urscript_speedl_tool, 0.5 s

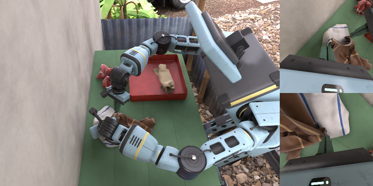R -119 930 749, -12 98 -15, -78 0 62, 2. L -180 869 593, -33 76 55, 86 0 52, 2. Base. Camera 974, 0 73 68, 100 0 0

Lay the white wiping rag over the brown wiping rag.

speedl(in_tool([-0.004, 0.000, 0.036, 0.00, 0.01, 0.01]), a=5) # right
rq_move(255) # right
speedl(in_tool([0.000, 0.000, 0.000, 0.00, 0.00, 0.00]), a=5) # left
rq_move(248) # left
set_base([0.000, 0.000, 0.000])
